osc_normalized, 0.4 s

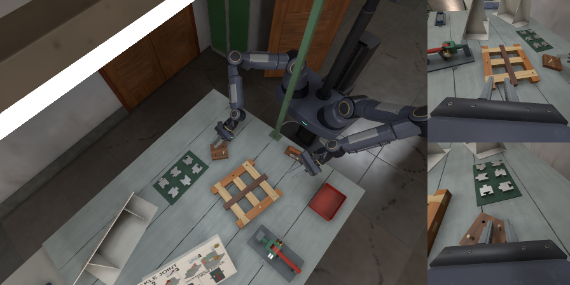R 669 -171 58, 78 -1 -63, -1 -100 0, 24. L 507 246 181, 79 -21 -57, -26 -97 0, 24. Base. Camera 953 365 1251, -21 -41 -89, -80 60 -8

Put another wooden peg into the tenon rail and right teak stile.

[0.007, 0.000, -0.037, 0.000, 0.000, 0.000, 0.57, 0.000, 0.000, 0.000, 0.000, 0.000, 0.000, 0.57, 0.000, 0.000, 0.000]
